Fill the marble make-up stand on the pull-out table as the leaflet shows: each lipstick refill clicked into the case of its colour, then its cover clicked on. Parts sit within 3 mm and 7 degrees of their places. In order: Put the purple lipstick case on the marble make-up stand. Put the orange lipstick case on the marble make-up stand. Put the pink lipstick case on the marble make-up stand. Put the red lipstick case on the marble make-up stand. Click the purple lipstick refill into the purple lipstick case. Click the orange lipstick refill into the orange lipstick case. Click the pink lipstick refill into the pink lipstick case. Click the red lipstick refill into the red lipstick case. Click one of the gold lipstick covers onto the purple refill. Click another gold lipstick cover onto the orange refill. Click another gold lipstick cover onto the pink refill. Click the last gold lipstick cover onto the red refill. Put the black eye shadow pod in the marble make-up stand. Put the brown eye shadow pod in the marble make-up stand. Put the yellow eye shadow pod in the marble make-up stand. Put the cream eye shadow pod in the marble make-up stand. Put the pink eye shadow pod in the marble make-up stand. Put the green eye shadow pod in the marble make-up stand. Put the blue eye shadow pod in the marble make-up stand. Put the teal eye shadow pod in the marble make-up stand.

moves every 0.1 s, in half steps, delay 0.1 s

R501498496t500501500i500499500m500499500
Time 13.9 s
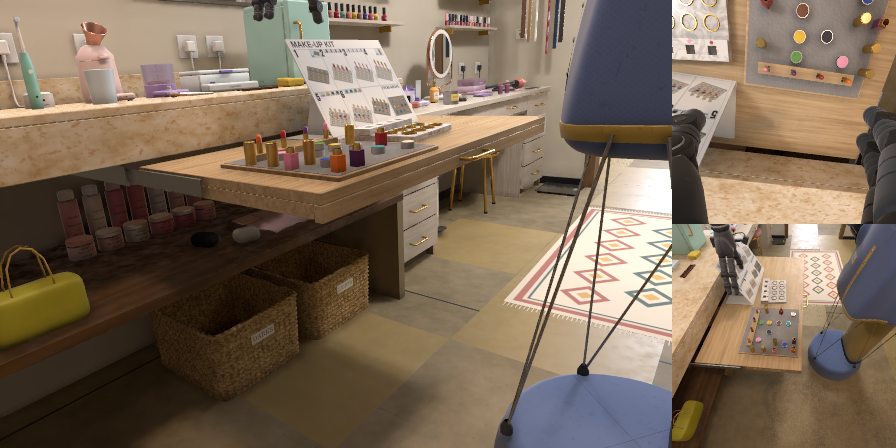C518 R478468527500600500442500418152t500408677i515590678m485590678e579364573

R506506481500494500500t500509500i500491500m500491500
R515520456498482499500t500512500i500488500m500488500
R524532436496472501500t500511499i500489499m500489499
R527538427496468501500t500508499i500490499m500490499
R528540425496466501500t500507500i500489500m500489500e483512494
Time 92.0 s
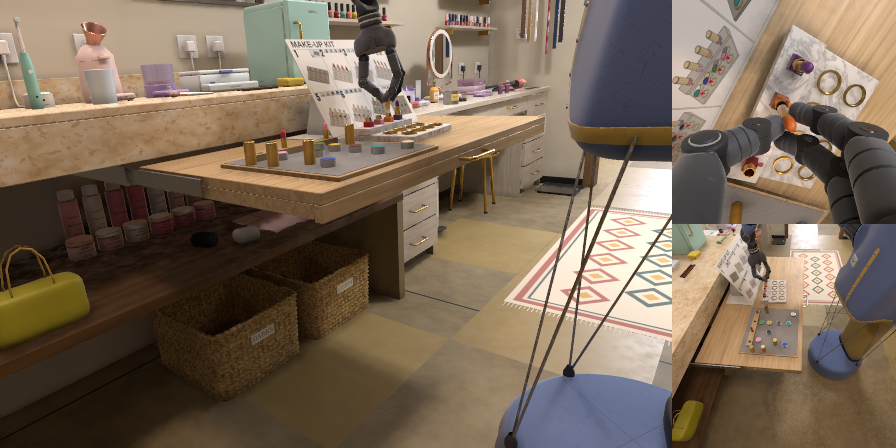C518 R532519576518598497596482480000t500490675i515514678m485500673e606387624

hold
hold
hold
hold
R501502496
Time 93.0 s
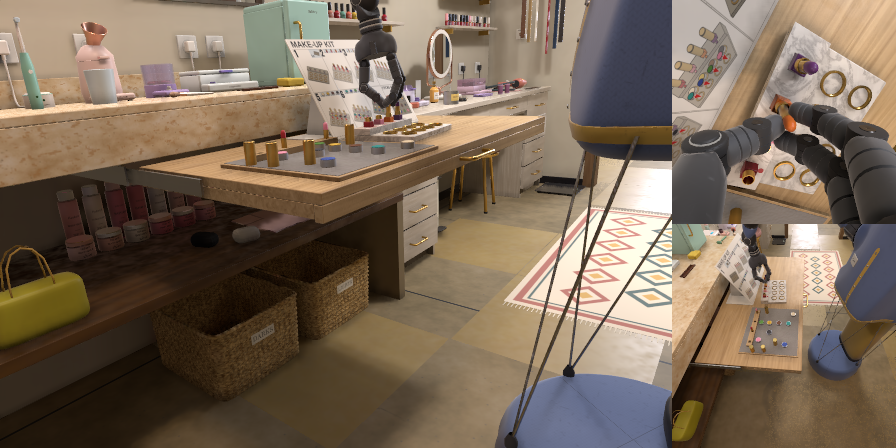C518 R532523576518598497596482480000t500490675i515514678m485500673e604389625

R501516498e499540523
R501514498e499536521
R501512496i500474487m500490495
R501514496
R501514496
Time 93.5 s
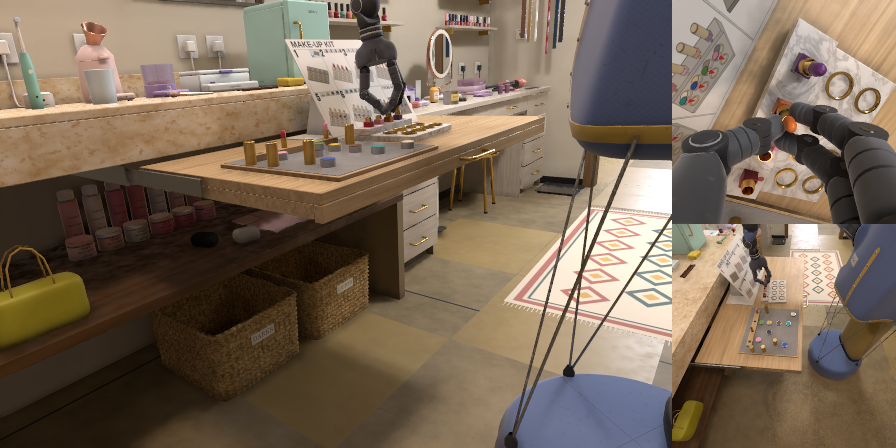C518 R532526576517598497596482480000t500490675i515514678m485500674e603396628

R503510499t500521488i500478491
R503496499
R503482497
R501480496499500502500
hold
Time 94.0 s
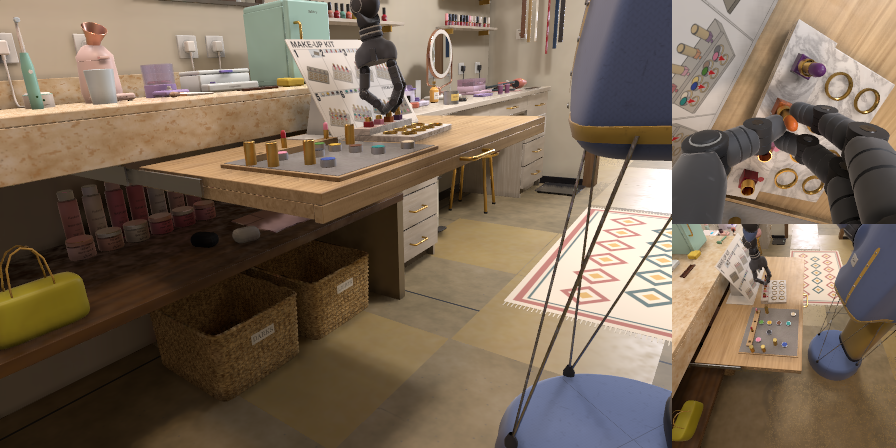C518 R532524576517598497596483480000t500491674i515515678m485500674e605395628

hold
hold
R501506498t500516492i500482492m500493496
R501512498t500505498i500494498m500497499
Rt500499500i500501500m500501500
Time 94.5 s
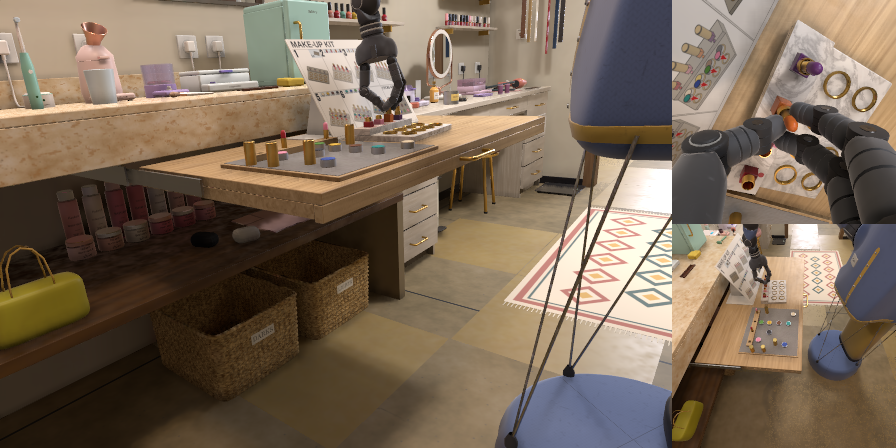C518 R532525576517599497596483480000t500490675i515515678m485501674e605396628

Rt500498500i500502500m500502500
Rt500497500i500503500m500503500
Rt500496500i500504500m500504500
Rt500492500i500506499m500513502
R501492498t500493501i500503499m500514503
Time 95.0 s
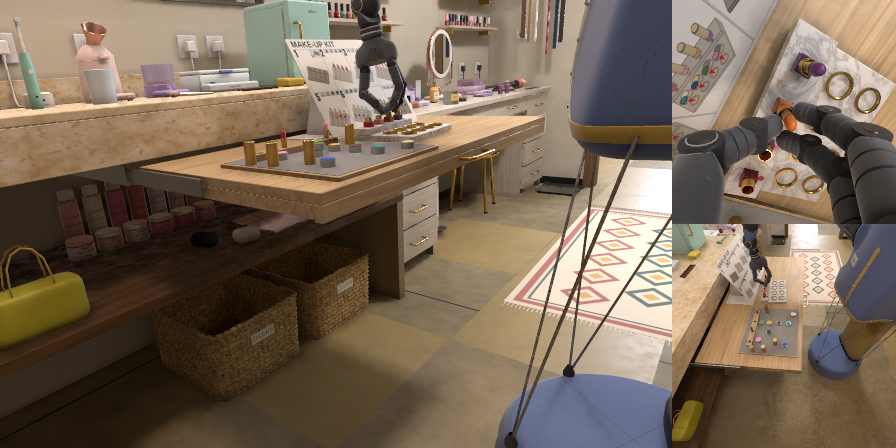C518 R532525576517599497596483480006t500485675i515520678m485506674e605396628

R501466496t500494501m500513503
R499440496t500497501i500499500m500508502e516470491
R493432489t500498501e510464484
R484442478e494472481
R462462457m500501501e463482473
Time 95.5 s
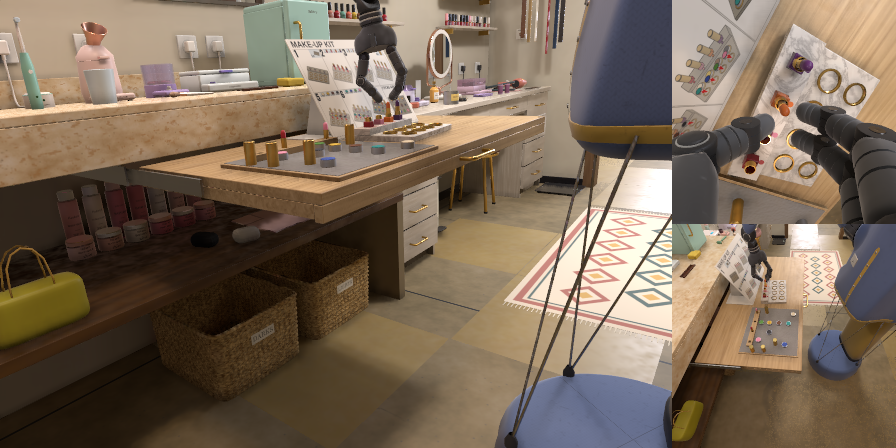C518 R531514574516599497597483480019t500479676i515521678m485519677e607388625

R441478436500502500500e434490463
R429492423e420496456
R426500418501500503500e417500453
R426504418e417504451
R426504418499502504500e419510452
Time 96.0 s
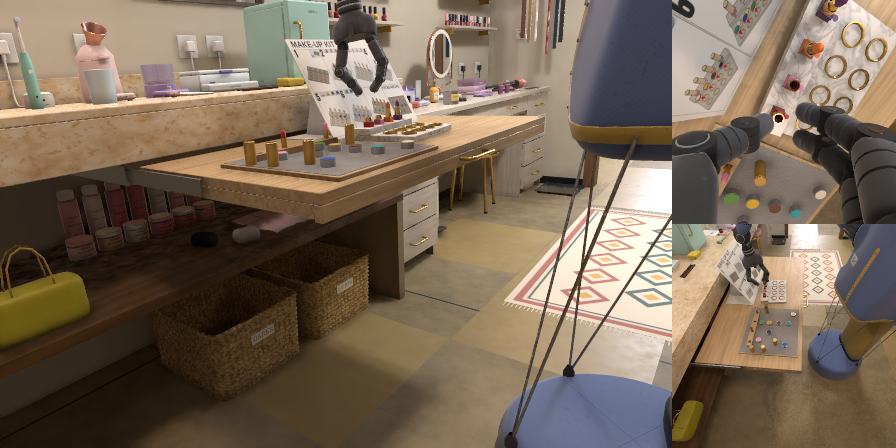C518 R514511556516599497596484479020t500478677i515521678m485520678e585386612

R426508418e420516450
R426512418e421518446
R433520424
R441528431501500504500
R460532455
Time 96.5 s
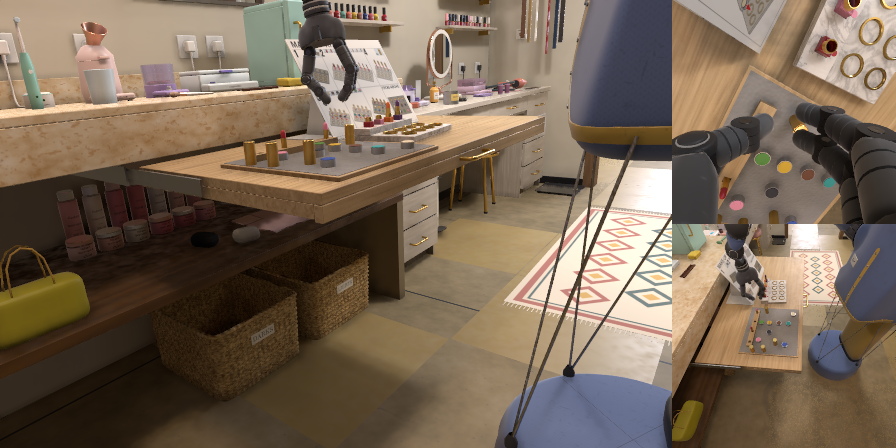C518 R494515535515599497596484478020t500478677i515521678m485520678e564390596

R482532479
R496520494
R501506498499502502500
hold
hold
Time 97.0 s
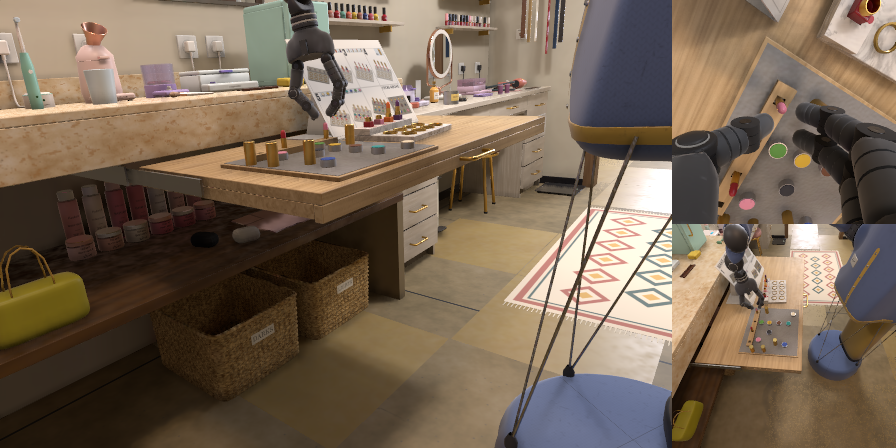C518 R490521530514599497596486478020t500478677i515521678m485520678e561394595

R499516496
R499534497
R499540497e484524499
R501534498
R501526496
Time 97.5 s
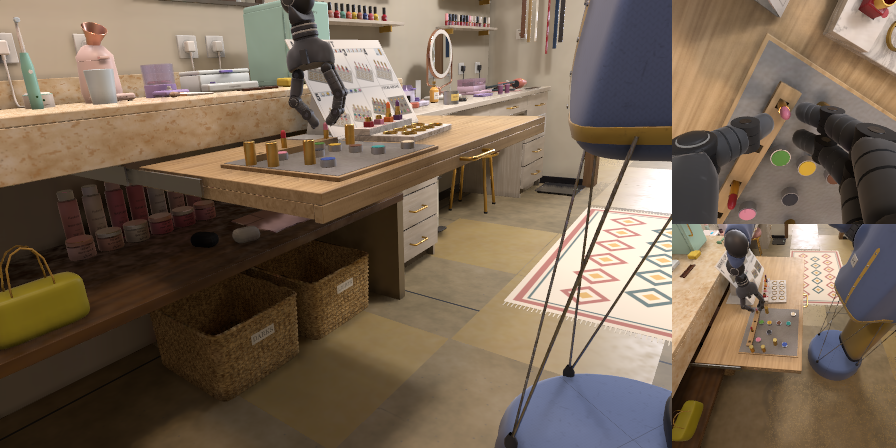C518 R490529530514599497596486478020t500478677i515521678m485520678e558398595

R501516496
R501506498
hold
hold
hold
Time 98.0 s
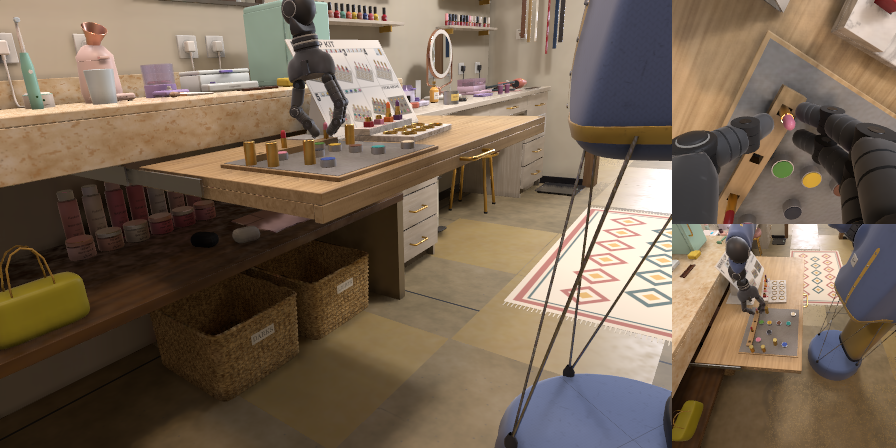C518 R490531530514599497596486478020t500478677i515521678m485520678e557400596

Rt500505500i500495500m500495500
hold
Rt500505500m500495500
Rt500505500i500495500m500494500
Rt500505500i500495500m500495500
Rt500505500i500495500m500494500
